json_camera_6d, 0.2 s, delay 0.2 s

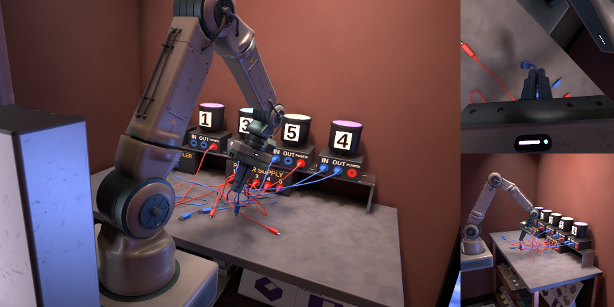R 19 95 914, -39 92 5, -84 -33 -43, 3. Base. Camera 502, 6 -95 -30
{"arm": {"position": [0.019, 0.095, 0.914], "rotation": [0.383, 0.213, -0.899, -0.840, -0.325, -0.435], "gripper": 0.003}, "base": [0.000, 0.000, 0.000]}

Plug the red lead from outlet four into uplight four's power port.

{"arm": {"position": [0.016, 0.131, 0.922], "rotation": [0.096, 0.282, -0.955, -0.708, -0.654, -0.265], "gripper": 0.005}, "base": [0.000, 0.000, 0.000]}
